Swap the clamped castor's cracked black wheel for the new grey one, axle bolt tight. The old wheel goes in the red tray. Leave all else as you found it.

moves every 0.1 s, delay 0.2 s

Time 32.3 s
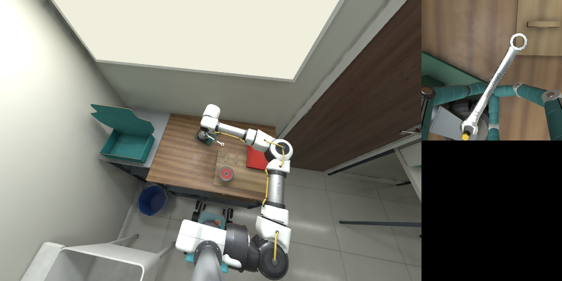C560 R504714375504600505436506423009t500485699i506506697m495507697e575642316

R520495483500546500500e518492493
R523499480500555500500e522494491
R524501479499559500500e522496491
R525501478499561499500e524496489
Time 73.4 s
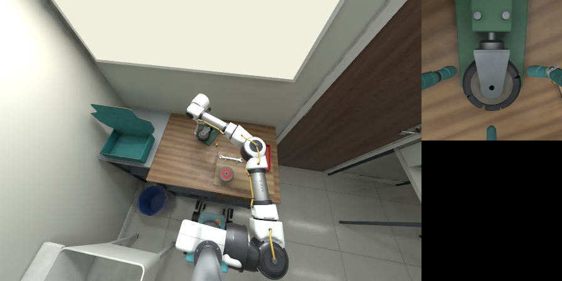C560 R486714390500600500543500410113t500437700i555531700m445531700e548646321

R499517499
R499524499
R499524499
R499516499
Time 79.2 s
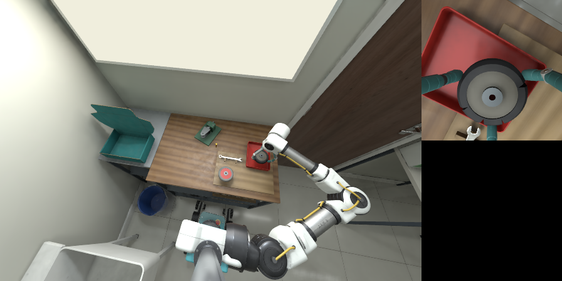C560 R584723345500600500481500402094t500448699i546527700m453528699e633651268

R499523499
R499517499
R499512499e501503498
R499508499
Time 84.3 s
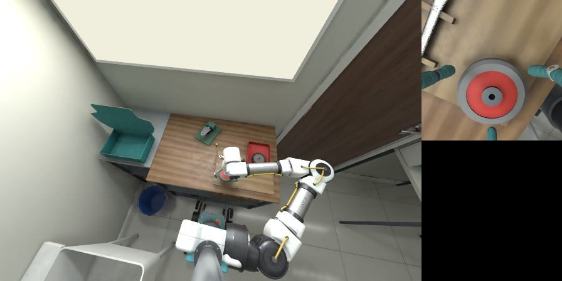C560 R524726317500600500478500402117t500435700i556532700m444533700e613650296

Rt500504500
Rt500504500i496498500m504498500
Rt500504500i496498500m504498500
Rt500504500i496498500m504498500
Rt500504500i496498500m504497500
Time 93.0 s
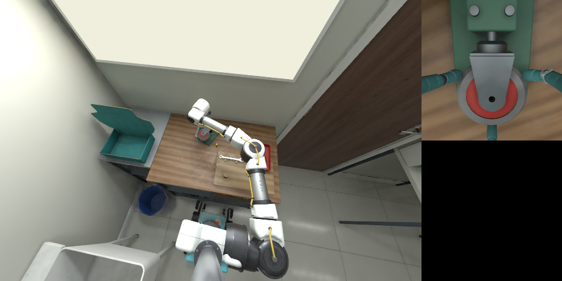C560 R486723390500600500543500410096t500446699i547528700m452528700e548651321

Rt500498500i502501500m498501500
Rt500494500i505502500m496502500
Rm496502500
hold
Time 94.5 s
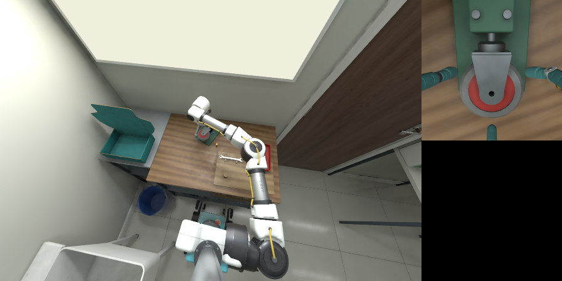C560 R486717390500600500543500410108t500440699i552530700m448531700e548649321

R503489497t500511500i490494500m510494500
R506490494500501500500t500512500i490494500m510494500
R511493491t500512500i490494500m510494500
R514496489t500512500i490494500m510494500
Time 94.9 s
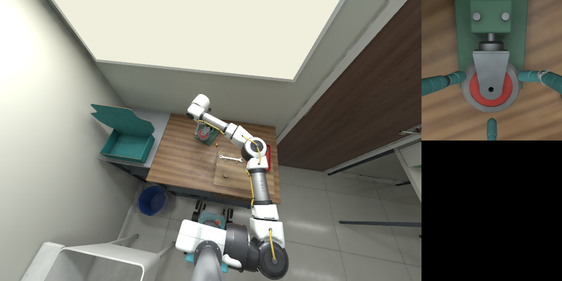C560 R487713389500600500543500410078t500456700i539523700m460523700e550646321

R516498487500501500500t500513500i489494500m511494500
R516499487499502500500t500513500i489494500m511494500
R516499487t500513500i489493500m511494500
R516499487499502500500t500506500i490494500m510494500
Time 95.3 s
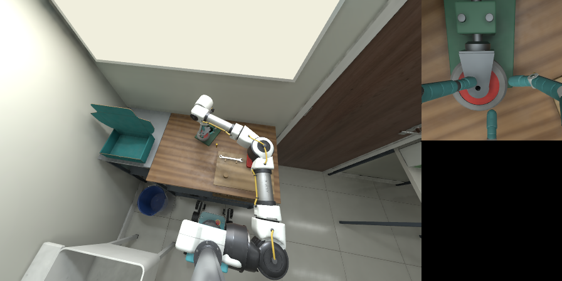C560 R492713385500600500541500409045t500474700i525515700m474515700e558645320

R516499487t500504500i495497500m505497500
R517499487500502500500t500503499i498499499m502499499e523498496
R516499487t500501500i499499500m501499500
R516499487m501499500
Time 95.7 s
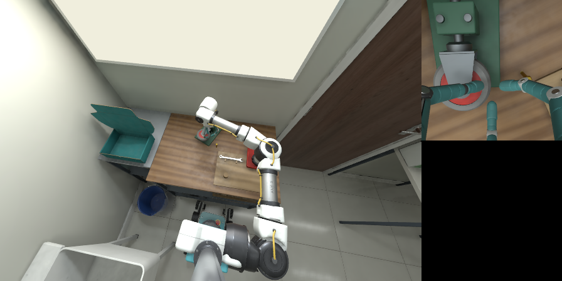C560 R499713381500600500539500408025t500482699i516510699m483510699e566645319

R516499486500501499500
R516499487
R516499487500502500500
R516500487
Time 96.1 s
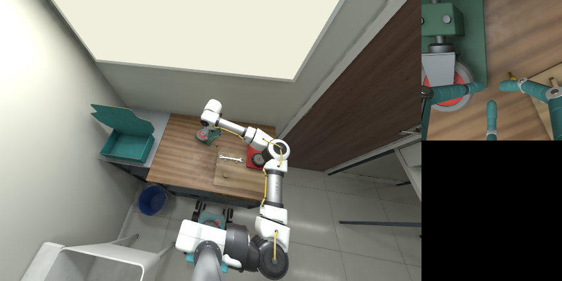C560 R504713377500600500538500408024t500481700i516509700m484510699e574645317

R515502488499502500500
R512505489
R508508492
R505511495
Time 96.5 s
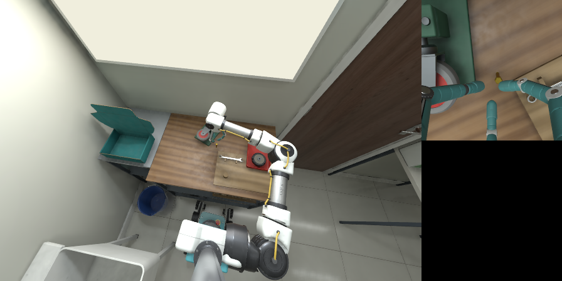C560 R509714373500600500536500407024t500481700i516509700m484509699e580646315

R502513497
R500513498
R499513499e502505499
R499512499
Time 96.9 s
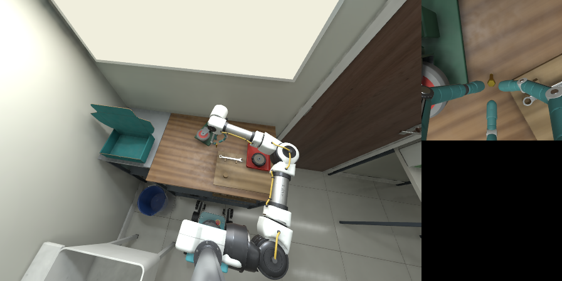C560 R510718372500600499536499407024t500481700i516509700m484509699e582648315

R499509499
hold
hold
hold
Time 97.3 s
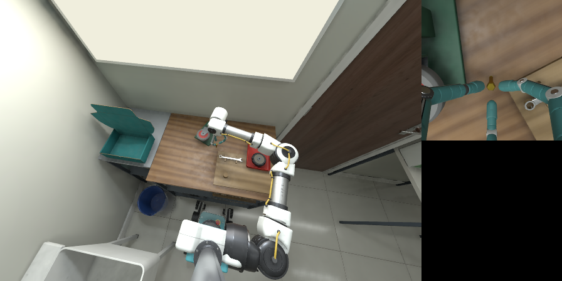C560 R510721372500600499536499407024t500481700i516509700m484509699e582649315

hold
hold
hold
R498499500
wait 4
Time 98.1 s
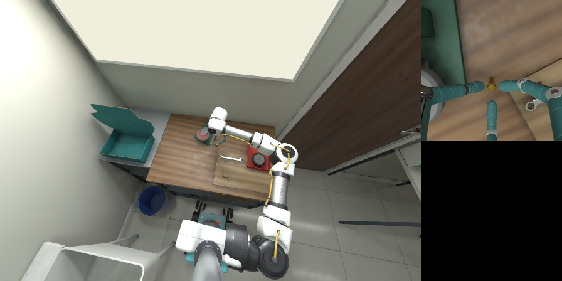C560 R510722372500600499536499407024t500481700i516509700m484509699e582649315

R499504499
R499509499501500500500
R499512499
R499511499
R499509499
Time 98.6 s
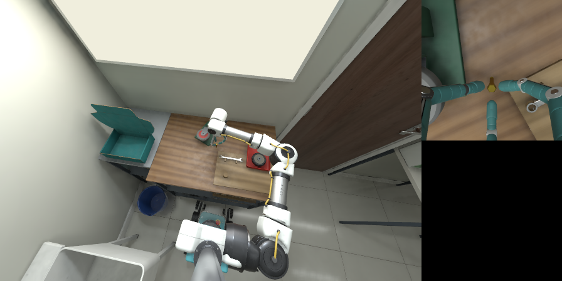C560 R510725372500600500536500407024t500481700i516509700m484509699e582651315

R499508499
R499505499
hold
hold
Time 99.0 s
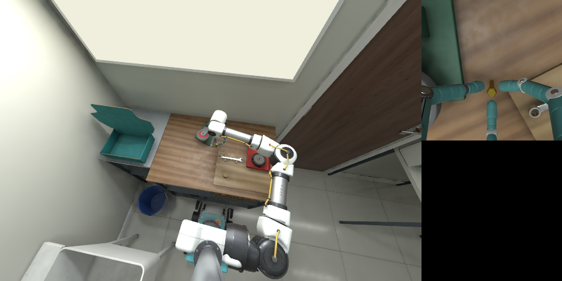C560 R510727372500600500536500407024t500481700i516509700m484509699e582653315

hold
Rt500504500i497498500m502499500
Rt500506500i495497500m504497500
Rt500506500i495497500m504497500
Rt500506500i495497500m504498500
Rt500506500i495497500m504498500
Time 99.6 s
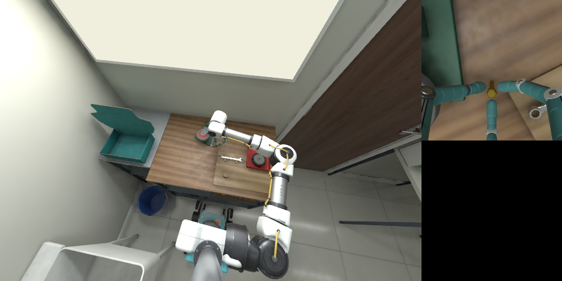C560 R510728372500600500536500407016t500486700i512507700m487508700e582653315

Rt500501500i499499500m505498500
Rt500504498i494497497m505497498
Rt500508496i489494494m510494495
Rt500511496i486493494m511493495
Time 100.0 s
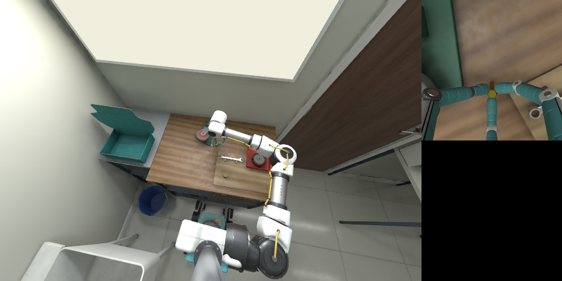C560 R510727372500600500536500407011t500489700i510505701m489506700e582653315

Rt500508497i490494496m509494496
hold
Rm510495496
hold
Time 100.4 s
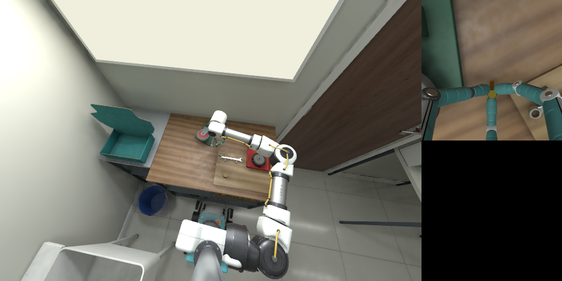C560 R510728372500600500536500407009t500491699i509505699m489506699e582653315

hold
R499495499
R499490499
R499481499
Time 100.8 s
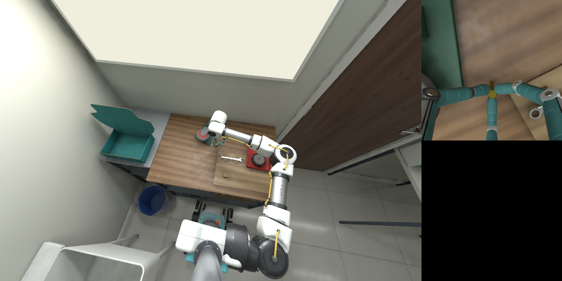C560 R510728372500600500536500407009t500491699i509505699m489506699e582653315

R499472499
R499460499
R497451500e495474500
R492447504500497500500e487470502
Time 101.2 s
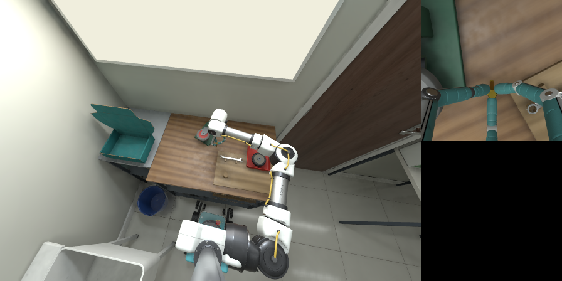C560 R510721372500600500536500407009t500491699i509505699m489506699e582649315

R484449509500494500500
R472463518499490500500
R461479525499486499500
R453491530500483499500
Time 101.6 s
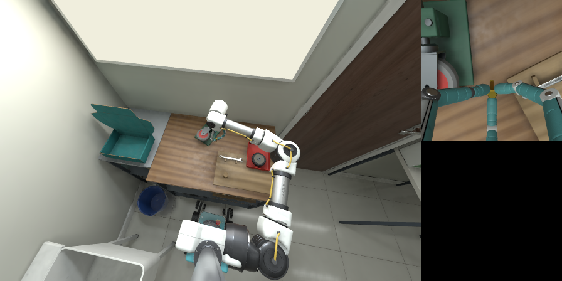C560 R507704375499600500540501408009t500491699i509505699m489506699e576640316

R452496531501483499500
R457499527501485500500
R465501522501487500500i489493495m511493495
R478506515
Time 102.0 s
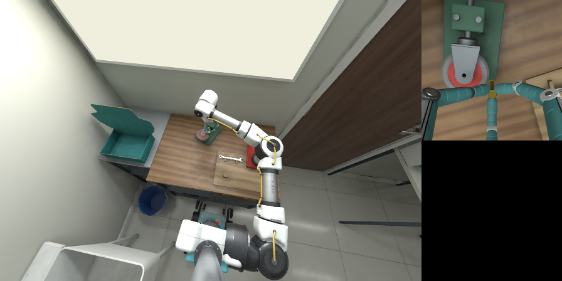C560 R493701385500600499556499417009t500491699i509505699m489506699e554640320

R488509507501495500500
R495508502i489494496
Re497500500
hold
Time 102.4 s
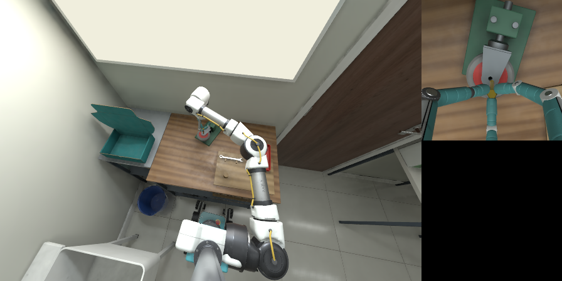C560 R486703390500600499564499423008t500491699i509505699m490506699e546642320

R500499499
hold
hold
hold
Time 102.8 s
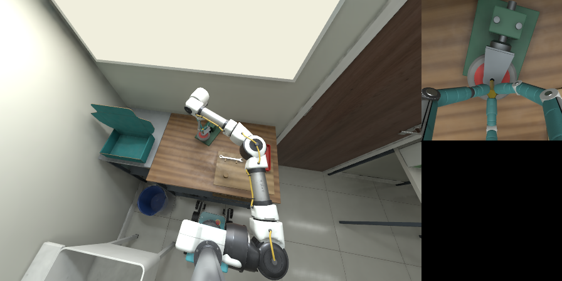C560 R486704390500600500564500424008t500491699i509505699m490506699e546641320

R500500499
R500501499
R500502499
R499502499
R499502499
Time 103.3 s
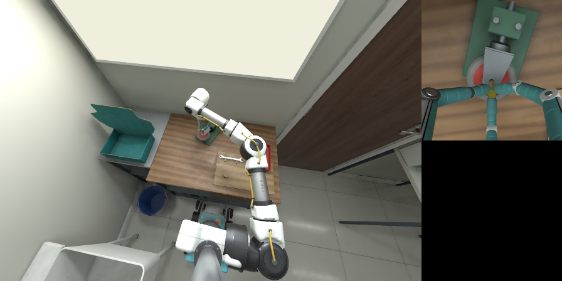C560 R486705390500600500564500424008t500491699i509505699m490506699e546641320

R499503499
R499503499
R499503499
hold
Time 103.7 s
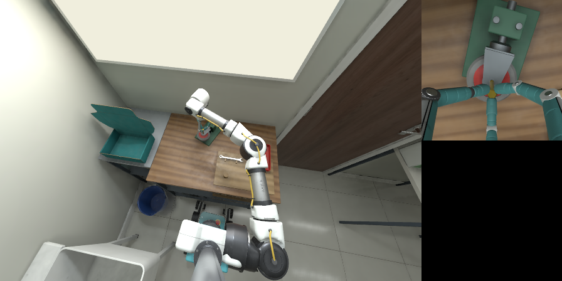C560 R486706390500600500564500424008t500491699i509505699m490506699e546642320

hold
hold
R500501499
R500503499
R499508499
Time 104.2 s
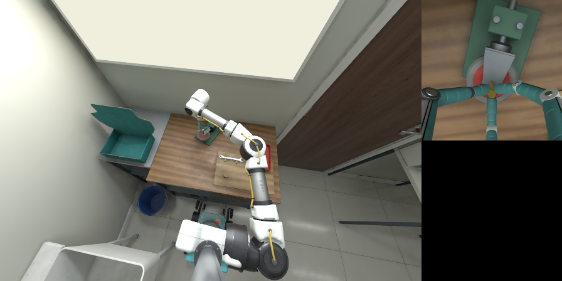C560 R486706390500600500564500424008t500491699i509505699m490506699e546642320

R499511499
R499514499t500507498i490494496m509494496
R499515499
R499515499
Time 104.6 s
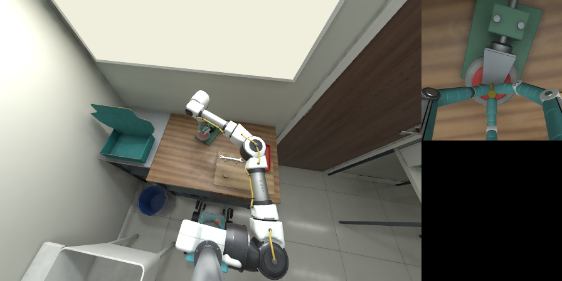C560 R486710390500600500564500424009t500491699i509505699m490506699e547644321

R499514498
R499511498
R499507499
R499503499
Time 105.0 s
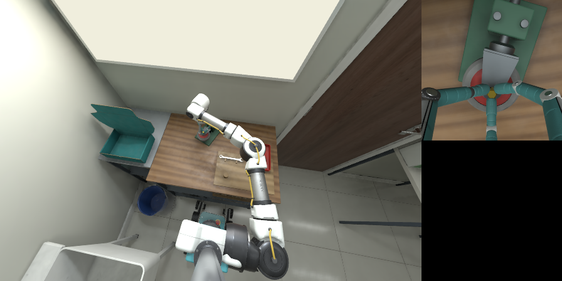C560 R486715390500600500564500424009t500490699i509505699m489506699e547647321

hold
hold
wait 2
R500499499500513500500
R500499499500528500500e498498500
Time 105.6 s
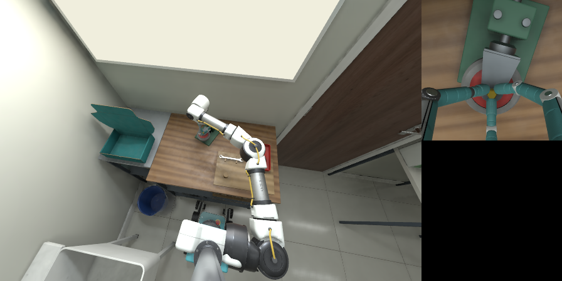C560 R486716390500600500564500424009t500490699i509505699m489506699e547648321

R500500499500547500500
R500499499500560500500
R500499498500568500500e500499500
R500499498500572500500
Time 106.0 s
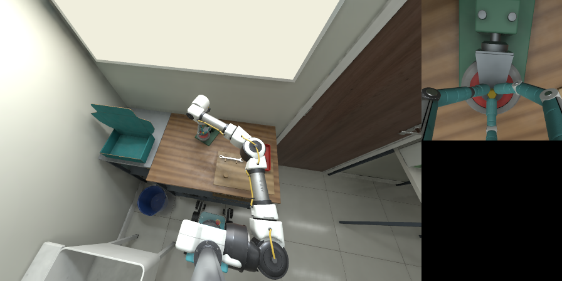C560 R486716390500600500525500403009t500490699i509505699m489506699e548648321

R500499498500573500500t500509497i488493496m512493496e500497500
R499499498500573500500t500510497i487492495m513492495
R499499498500573500500t500511496i486492494m514492494e498496500
R499499498500573500500
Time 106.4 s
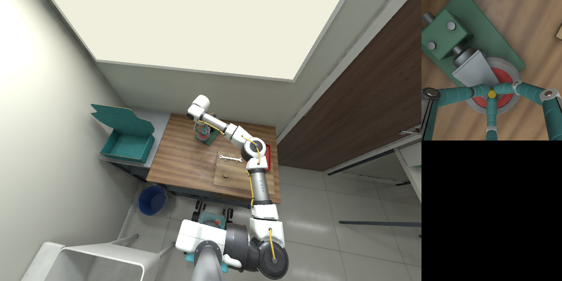C560 R486716390500600500453500412008t500491699i509505699m490506699e549647321

R499499498500574500500m513491494
R498499498500574500500e497498500
R498499498499574500500
R498499499499573500500e494497500
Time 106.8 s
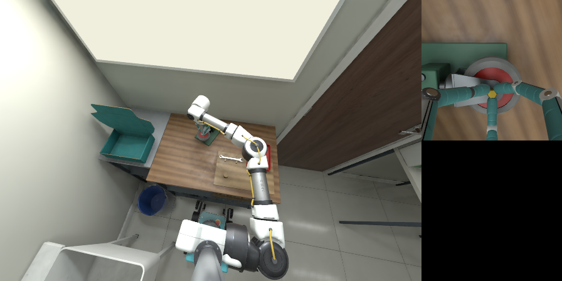C560 R486716389500600500403500477008t500491699i509504699m490506699e549646321

R498499499500573500500
R498499499500573500500e496495500
R498499499500573500500
R498499500500573500500
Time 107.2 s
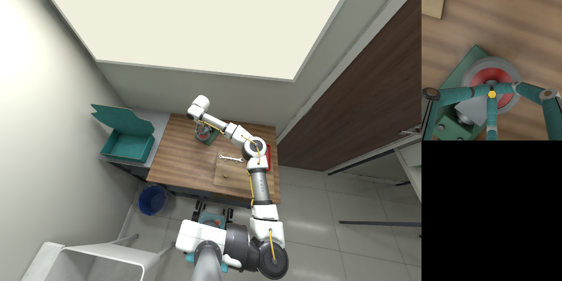C560 R486716389500600500425500567008t500491699i509504699m490506699e548644321

R498499500500574500500e495496500
R498499500500574500500
R499499500500574500500i485494494m512491495
R499499500500573500500e495495500
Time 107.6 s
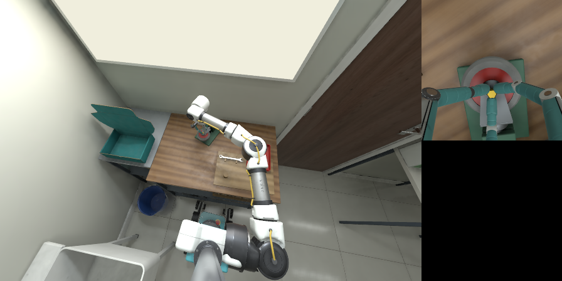C560 R486716389500600500491500600008t500490699i509504699m490506699e547643321

R499499500500573500500
R499499500500573499500
R499499500500573499500e495495498
R500499500500572500500i487492494m514492494
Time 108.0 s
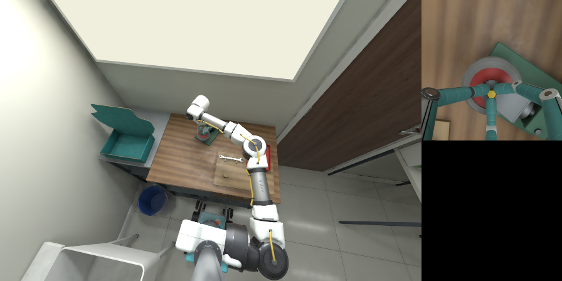C560 R486716390500600500569500573008t500490699i508505699m489505699e547641320

R500499500500565500500
R500499500500555500500e495494499
R500499499500541500500t500507498i491495497m509494497
R500499499500530499500t500505499i493497498m507495498
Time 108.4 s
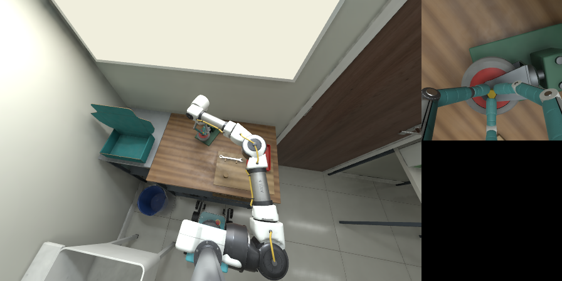C560 R486716390500600500600500501008t500490699i509504699m489506699e546639320

R500499499500518500500t500502499i498499499m503498499
Rt500500499i500500499m500500499
Rt500499500i501501500m499501500
R499499499t500499500i501501500m499501500
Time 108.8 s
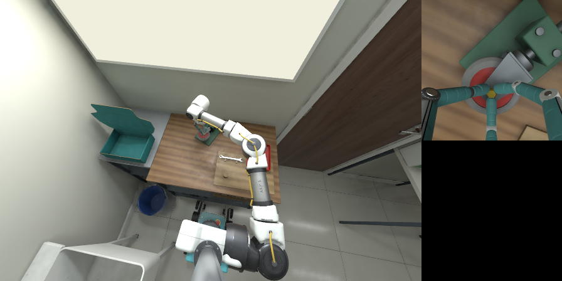C560 R486716390500600500595500468010t500489699i509505699m489506699e546637320

Rt500498500i502501500m498501500
Rt500496500i503502500m497502500
Rt500496500i503502500m498501500
hold
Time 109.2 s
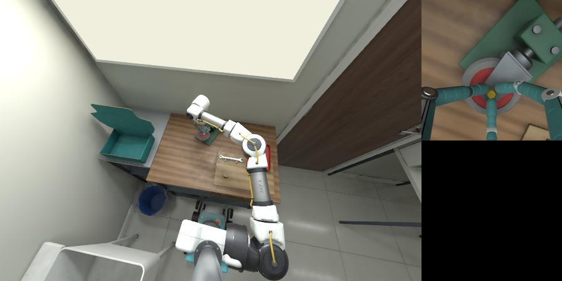C560 R486716390500600500594500467016t500486699i512506699m486508699e546637320

hold
R499499499500498499500m501500500
R499499499500487499500
R499499499500473500500
R499499499500455500500i501501500
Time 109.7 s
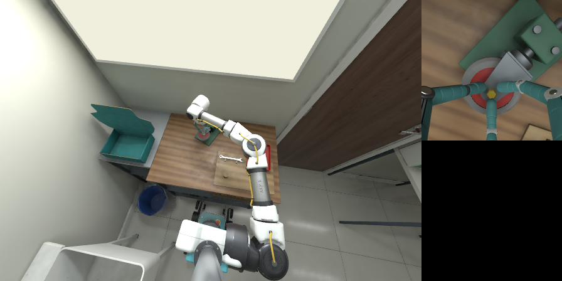C560 R486716390500600500595500468020t500484699i514508699m486508699e545637320

R500499499500442500500m499500500e502508500
R500499498500433500500t500499500
R500499499500429500500
R499499498500428500500e501507500
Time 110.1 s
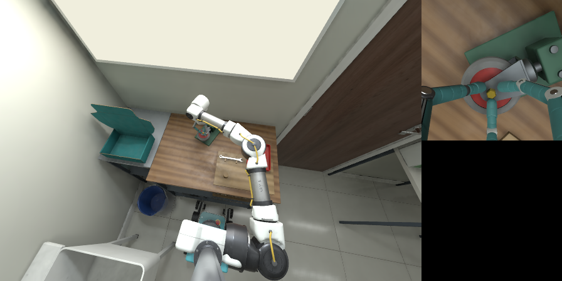C560 R486716390500600500598500520020t500484699i514508699m486508699e546640320

R499499499500428500500
R499499498500428500500
R499500498500428500500e500505500
R499499499500428500500
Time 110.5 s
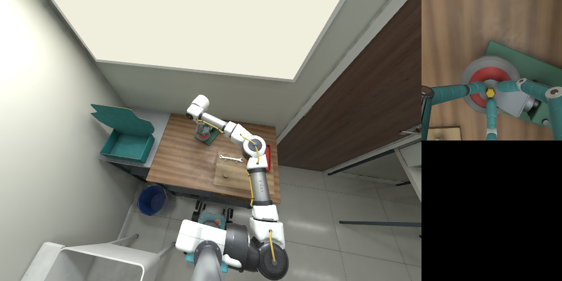C560 R486716390500600500541500591021t500483699i515508699m485508699e547642320

R500499499500428500500
R499499499500428500500e499506500
R500499499500428500500
R499499499500428500500
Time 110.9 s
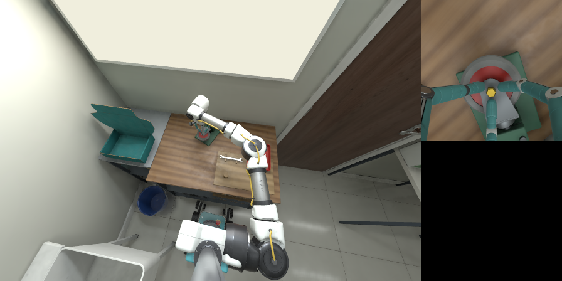C560 R486716390500600500470500595021t500483699i514508699m485508699e548644321

R499499498500428500500e498506501
R499500499500428500500
R499499499500427500500e497503500
R499499499500427500500
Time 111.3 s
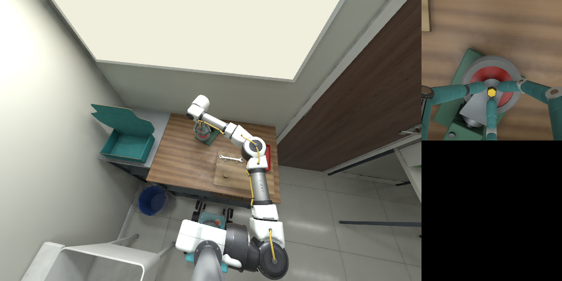C560 R486716390500600500409500541021t500483699i514508699m485508699e548645321

R499499498500428500500
R500499498500428500500e499503500
R500499499501428500500
R500499499501428500500
